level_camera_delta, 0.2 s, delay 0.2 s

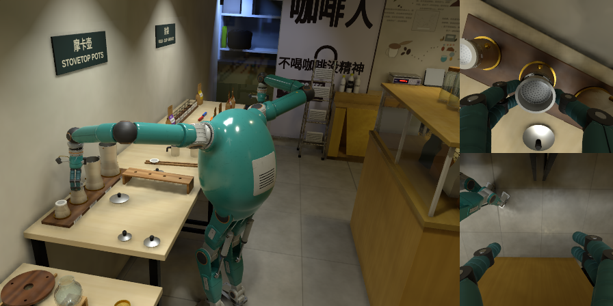R 226 626 2126, 1 100 -1, 11 0 99, 100, tips 0 -60 145, 12 58 146, -12 58 147. L -656 783 1397, -6 100 -7, -23 5 97, 41, tips 0 29 145, 12 -29 147, -12 -29 147. Base. Camera 1734, 2 39 92, 100 -5 0

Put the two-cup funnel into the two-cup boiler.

R500500500500500500501t500499500i500500500m500500500 L499504500502500491485t500491498i500508498m500508499
